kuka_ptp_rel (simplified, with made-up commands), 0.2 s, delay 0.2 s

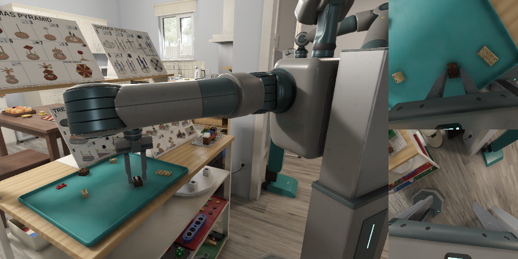R joints -15 130 21 118 126 -74 35, 460 -388 305, 0 0 -100, 0 -100 0, 128. L joints 83 100 -98 125 83 -77 26, 338 558 35, 0 0 -100, 2 -100 0, 44. Torso joints 674. Base. Camera -431 671 458, 87 -40 -30, -42 -91 -1

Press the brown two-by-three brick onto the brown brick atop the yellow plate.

; hold
